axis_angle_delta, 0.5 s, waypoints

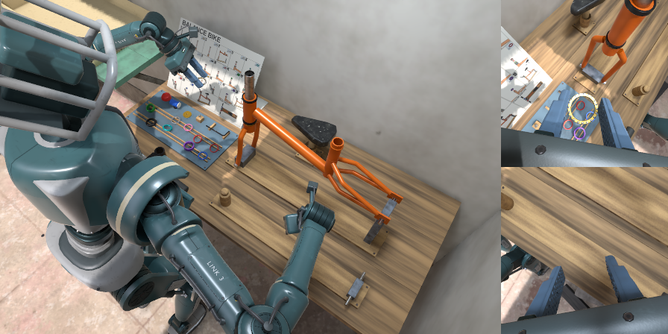R 317 -426 199, 26 26 -93, 71 -70 0, 54. L 486 78 337, 25 -52 -82, -90 -44 0, 38. Base. Camera -114 -582 1106, 45 35 -82, 61 -79 0

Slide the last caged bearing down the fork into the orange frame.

right position: 0.0 0.0 0.0
left position: 1.0 -14.5 12.4; rotation: -0.11 -0.07 0.99 5.0; gripper: 3.2
base: 0.0 0.0 0.0
